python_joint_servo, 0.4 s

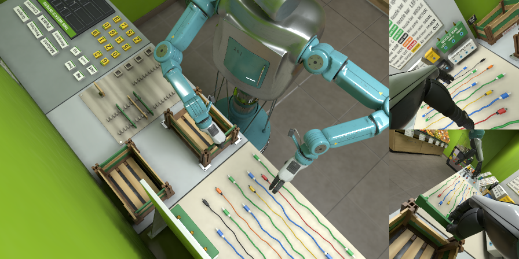R joints 65 8 -70 84 71 -65 -13, 429 102 164, -6 3 -100, 17 99 2, 1, tips 15 38 124, 24 54 125, 6 54 125. L joints 34 92 -40 127 60 -53 47, 407 389 219, 0 0 -100, -100 0 0, 96, tips 15 12 123, 21 -106 124, 4 -106 125. Torso joints 411. Base. Camera 868 335 1476, -30 -24 -92, -64 77 0
right.servo_j([1.131, 0.139, -1.216, 1.466, 1.247, -1.128, -0.225])
right.gripper.move(0.001)
right.move_thumb(0.015, 0.038, 0.124)
right.move_index(0.024, 0.054, 0.125)
right.move_middle(0.006, 0.054, 0.125)
left.servo_j([0.593, 1.608, -0.696, 2.216, 1.041, -0.929, 0.814])
left.gripper.move(0.096)
left.move_thumb(0.015, 0.012, 0.123)
left.move_index(0.021, -0.106, 0.124)
left.move_middle(0.004, -0.106, 0.125)
torso.move(0.411)
base.move(0.000, 0.000, 0.000)

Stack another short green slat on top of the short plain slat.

right.servo_j([1.085, 0.164, -1.212, 1.482, 1.224, -1.063, -0.251])
right.gripper.move(0.000)
right.move_thumb(0.017, 0.052, 0.119)
right.move_index(0.022, 0.047, 0.123)
right.move_middle(0.006, 0.046, 0.122)
